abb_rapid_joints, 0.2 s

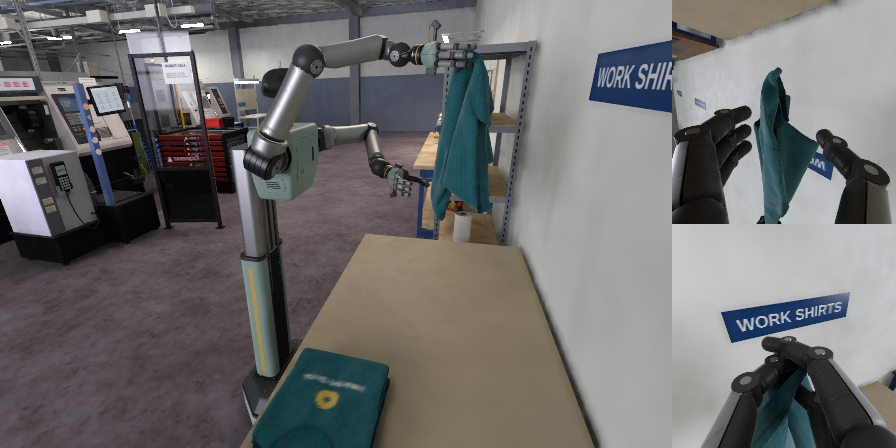R joints 153 -1 -123 70 -72 -15 -99, 715 -86 887, 94 -34 -8, -34 -94 0, 0, tips 0 8 140, 23 -14 139, 0 20 152, -23 -13 139. L joints 94 59 -119 133 20 -32 -13, 568 52 444, 76 -63 -16, 64 77 -1, 75, tips 0 47 145, 23 -45 147, 0 -46 147, -23 -46 147. Torso joints 873. Base. Camera 686 -1312 822, -29 88 -36, 95 30 -3
T_ROB_R: MoveAbsJ [153.0,-1.0,-123.0,70.3,-72.1,-15.3,-99.3], vmax, fine, tool0;
T_ROB_R: g_MoveTo 0.0;
T_ROB_R: Set_thumb [0.0,8.3,140.0];
T_ROB_R: Set_index [23.0,-13.5,138.7];
T_ROB_R: Set_middle [0.0,19.7,151.8];
T_ROB_R: Set_ring [-23.0,-12.9,139.2];
T_ROB_L: MoveAbsJ [94.1,59.0,-119.2,133.3,19.6,-32.1,-12.6], vmax, fine, tool0;
T_ROB_L: g_MoveTo 75.0;
T_ROB_L: Set_thumb [0.0,47.0,144.8];
T_ROB_L: Set_index [23.0,-44.8,146.5];
T_ROB_L: Set_middle [0.0,-45.6,146.7];
T_ROB_L: Set_ring [-23.0,-45.9,146.7];
Set_torso [873.3];
Set_base [0.0,0.0,0.0];

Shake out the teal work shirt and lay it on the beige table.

T_ROB_R: MoveAbsJ [153.1,-1.0,-122.9,70.4,-72.2,-15.3,-99.1], vmax, fine, tool0;
T_ROB_R: Set_thumb [0.0,25.3,126.3];
T_ROB_R: Set_index [23.0,-13.4,138.5];
T_ROB_R: Set_middle [0.0,-15.6,136.7];
T_ROB_R: Set_ring [-23.0,-14.1,138.8];
T_ROB_L: MoveAbsJ [95.4,58.3,-118.4,133.3,18.8,-32.9,-11.4], vmax, fine, tool0;
T_ROB_L: g_MoveTo 55.5;
T_ROB_L: Set_thumb [0.0,36.9,144.8];
T_ROB_L: Set_index [23.0,-34.2,146.5];
T_ROB_L: Set_middle [0.0,-34.6,146.7];
T_ROB_L: Set_ring [-23.0,-34.8,146.7];
